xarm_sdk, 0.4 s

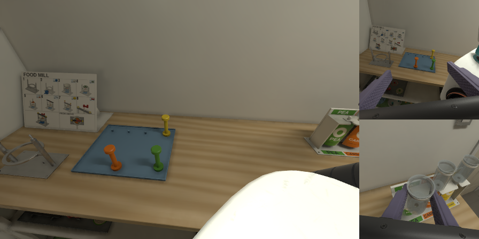R -10 -864 1114, 16 -79 -59, -98 -20 0, 47. L 149 273 1325, 68 -65 -34, -61 -76 25, 128. Base. Head -43 36. Camera 134 -60 1371, 59 -55 -59, -68 -73 0
right.set_servo_cartesian([-10.2, -863.7, 1113.9, 179.8, -54.2, -78.2])
right.set_gripper_position(312)
left.set_servo_cartesian([149.0, 272.5, 1324.9, 144.1, -65.3, -5.3])
left.set_gripper_position(850)
base.move(0.0, 0.0, 0.0)
head.move(-43.1, 35.9)

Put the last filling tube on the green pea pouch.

right.set_servo_cartesian([-12.0, -872.6, 1113.2, 179.9, -54.1, -79.5])
right.set_gripper_position(287)
left.set_servo_cartesian([149.2, 272.6, 1324.9, 144.1, -65.2, -5.3])
